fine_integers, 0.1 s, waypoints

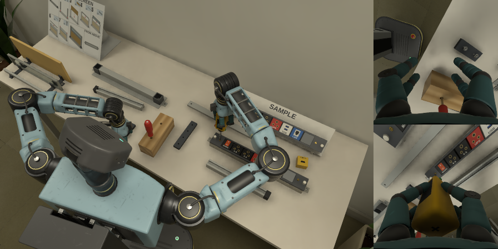R 500 -232 922, -1 -1 -100, -83 -56 1, 18, tips 19 -17 129, 19 17 130, -19 16 130, -19 -18 130. L 361 158 810, 0 0 -100, 96 27 0, 66, tips 19 41 131, 19 -41 131, -19 -41 131, -19 41 131. Base. Camera -153 -324 1902, 51 19 -84, 30 -95 -3
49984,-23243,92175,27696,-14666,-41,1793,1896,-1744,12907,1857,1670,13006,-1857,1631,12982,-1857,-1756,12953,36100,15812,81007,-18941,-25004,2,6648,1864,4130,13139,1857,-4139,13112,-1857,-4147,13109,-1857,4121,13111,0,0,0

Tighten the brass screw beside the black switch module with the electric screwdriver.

49972,-23230,91725,27722,-14682,-46,285,1750,1578,10901,2057,-3226,8708,-1657,-3169,8684,-1657,3042,8656,36157,15790,80984,-18936,-24998,-5,6717,1863,4125,13143,1857,-4109,13111,-1857,-4118,13108,-1857,4117,13109,-35,29,7
